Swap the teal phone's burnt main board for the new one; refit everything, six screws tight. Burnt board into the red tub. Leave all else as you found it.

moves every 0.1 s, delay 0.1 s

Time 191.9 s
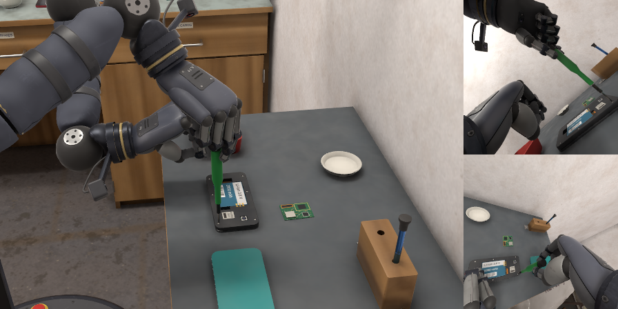C534 R497617427504600499587496451002t516534624i516558625m506545563r490543556l478542551e414593390 L498634456585549518449586507000t521456580i518452625m506457574r490460567l478461560e431597521

R500497500
R499499500t503528488
hold
R500501500
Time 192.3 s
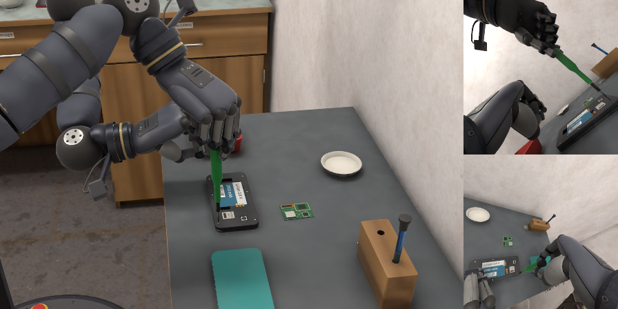C534 R497616427504600499587496451002t516534624i516558625m506545563r490543556l478542551e414593390 L498634456585549518449586507000t521456580i518452625m506457574r490460567l478461560e431597521

R500501501
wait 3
R500500500
R500501500
hold
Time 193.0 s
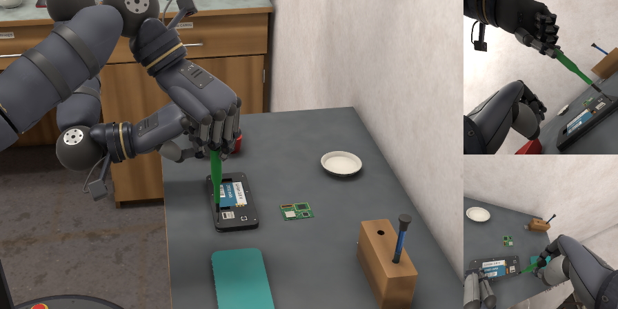C534 R497617427504600499587496451002t516534624i516558625m506545563r490543556l478542551e414594390 L498634456585549518449586507000t521456580i518452625m506457574r490460567l478461560e431597521

R500501500
R500501500
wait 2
R500501500
R499502500e501499497
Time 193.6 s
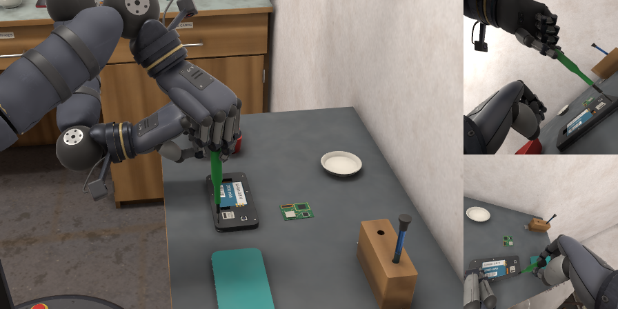C534 R497617427504600499587496451002t516534624i516558625m506545563r490543556l478542551e414594390 L498634456585549518449586507000t521456580i518452625m506457574r490460567l478461560e431597521

hold
R499503500500498500500
R500503500500491500500
R500503500500482501500
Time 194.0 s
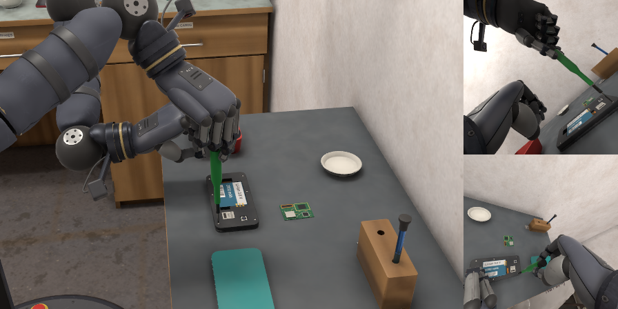C534 R497617428504600499589496456002t516534624i516558625m506545563r490543556l478542551e414593388 L498634456585549518449586507000t521456580i518452625m506457574r490460567l478461560e431597521

R500503499500471501500
R500503498500462500500
R500503498500458500500e501466448
R500503499500457500500
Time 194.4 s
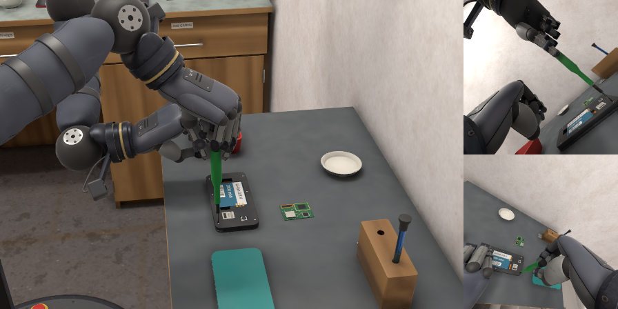C534 R497617427504600500600496497002t516534624i516558625m506545563r490543556l478542551e413587376 L498634456585549518449586507000t521456580i518452625m506457574r490460567l478461560e431597521

R500503499501457501500
R500503499501457501500
R501503499501457501500
R501503498500457500500
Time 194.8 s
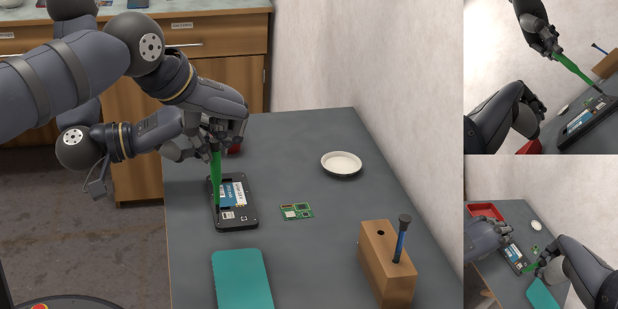C534 R497617428503600502583496556002t516534624i516558625m506545563r490543556l478542551e418571358 L498634456585549518449586507000t521456580i518452625m506457574r490460567l478461560e431597521

R501503498501458500500
R501503498501458501500e524491501
R501503499500457501500
R501503501500456500500
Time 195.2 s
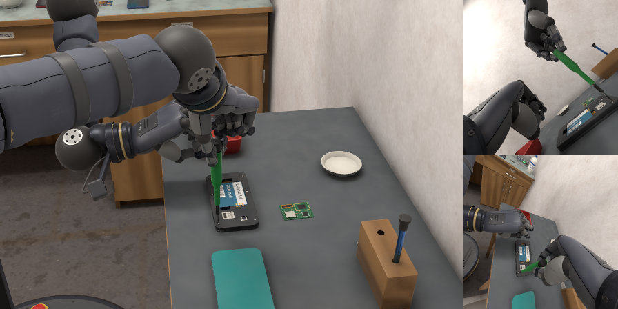C534 R497617427501600503535497594002t516534624i516558625m506545563r490543556l478542551e428561353 L498634456585549518449586507000t521456580i518452625m506457574r490460567l478461560e431597521

R501502501501457500500
R501502501501457501500
R501502500500457501500
R500502500500457500500
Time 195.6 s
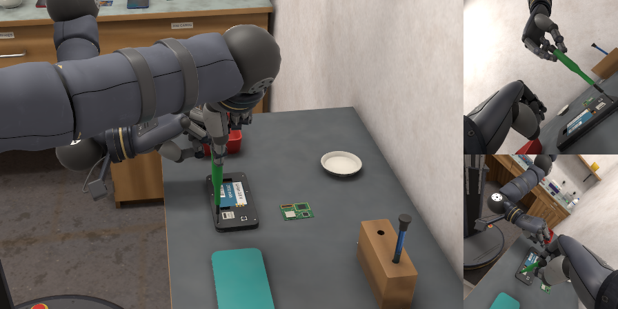C534 R498617427499600504473496596002t516534624i516558625m506545563r490543556l478542551e441562360 L498634456585549518449586507000t521456580i518452625m506457574r490460567l478461560e431597521

R500502501500456500500
R500502501499458500500
R501502501499466500500
R501502500499475501500
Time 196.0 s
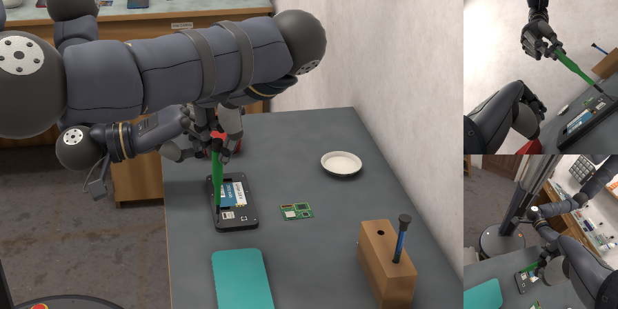C534 R498617428497600502423496564002t516534624i516558625m506545563r490543556l478542551e455562371 L498634456585549518449586507000t521456580i518452625m506457574r490460567l478461560e431597521

R500502500500486500500
R500502500500495500500
hold
R500502499
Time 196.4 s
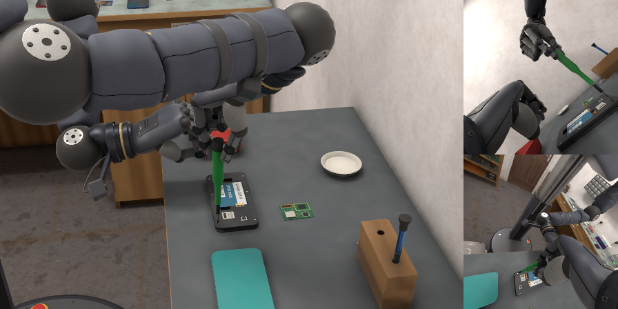C534 R498617428496600502413496549002t516534624i516558625m506545563r490543556l478542551e459561375 L498634456585549518449586507000t521456580i518452625m506457574r490460567l478461560e431597521

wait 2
R500501500
R500500500
R500498499
R500497499
R499496500501500499500
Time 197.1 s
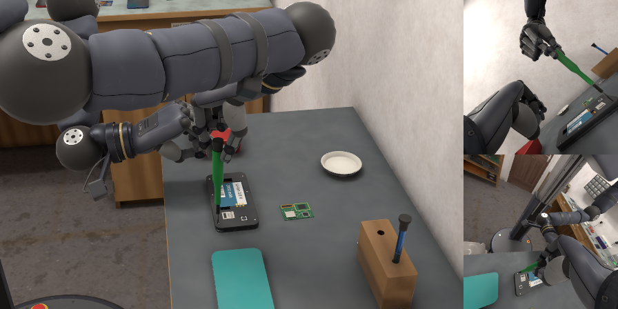C534 R498617427496600502413496549002t516534624i516558625m506545563r490543556l478542551e459561375 L498634456585549518449586507000t521456580i518452625m506457574r490460567l478461560e431597521

R499497501501500498500
hold
hold
R500500500
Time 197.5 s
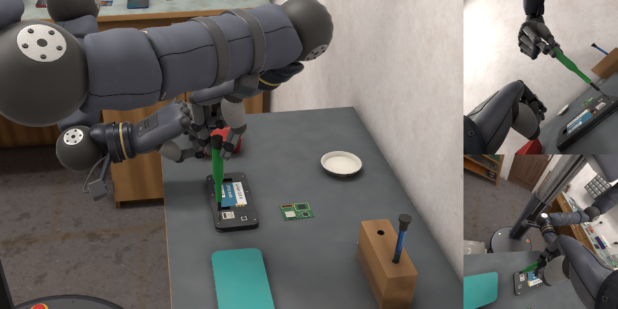C534 R498616428498600502413497549002t516534624i516558625m506545563r490543556l478542551e459561374 L498634456585549518449586507000t521456580i518452625m506457574r490460567l478461560e431597521

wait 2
R499500500500510500500
R499500501500522501500t502528488e487501486
R499500500500536501500
R500500500500546500500
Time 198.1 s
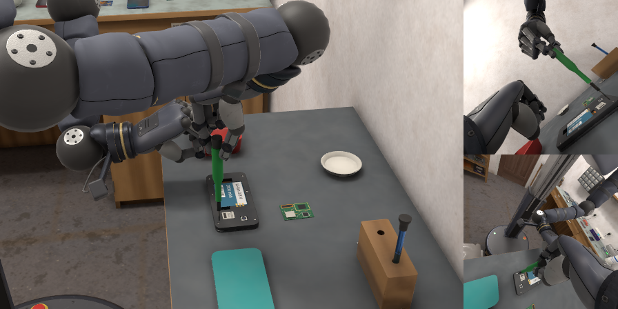C534 R498616428498600503426497567002t515534624i516558625m506545563r490543556l478542551e453561369 L498634456585549518449586507000t521456580i518452625m506457574r490460567l478461560e431597521

R499500499500551500500
R499499499500552500500
R500499500500552499500
R500500501500551499500
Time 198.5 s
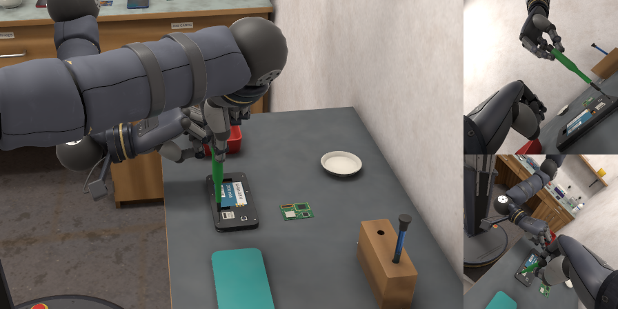C534 R498616428499600503482497598002t514534624i516558625m506545563r490543556l478542551e441562360 L498634456585549518449586507000t521456580i518452625m506457574r490460567l478461560e431597521

R500500501500550499500
R500500502501549499500e462518500
R500499502501550499500e457540518
R499500500500552500500e461545529
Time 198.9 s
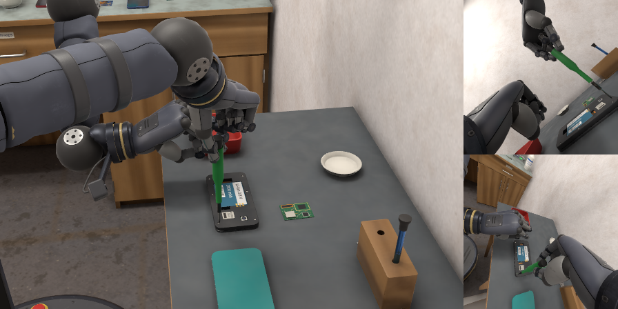C534 R498616428502600503560497580002t514534624i516558625m506545563r490543556l478542551e421569357 L498634456585549518449586507000t521456580i518452625m506457574r490460567l478461560e431597521

R500500499499552500500
R501500500499552499500t505528488
R501500500499553499500
R501500500499552500500
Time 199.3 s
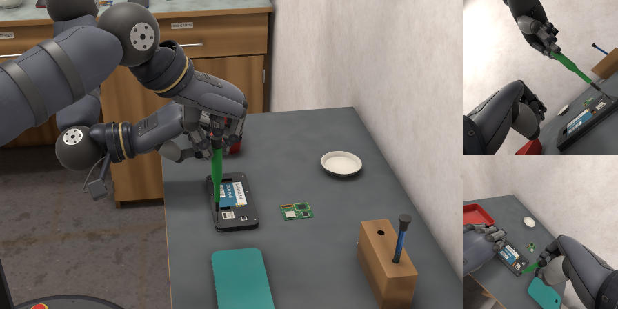C534 R498616428503600501597497526002t514534624i516558625m506545563r490543556l478542551e412582369 L498634456585549518449586507000t521456580i518452625m506457574r490460567l478461560e431597521

R500499500499543500500
R499500501499531501500
R500501500499518501500
R500502499
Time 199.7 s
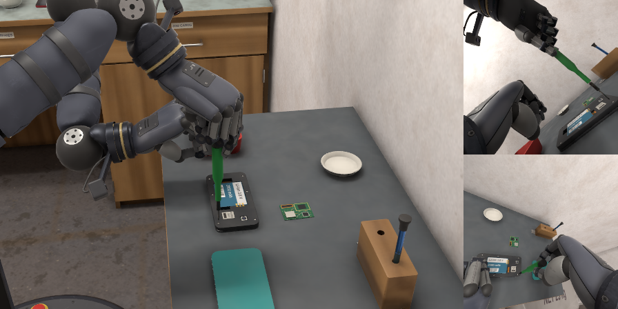C534 R498616428503600499593497464002t515534624i516558625m506545563r490543556l478542551e411594391 L498634456585549518449586507000t521456580i518452625m506457574r490460567l478461560e431597521

R500502499
hold
R500500501
hold
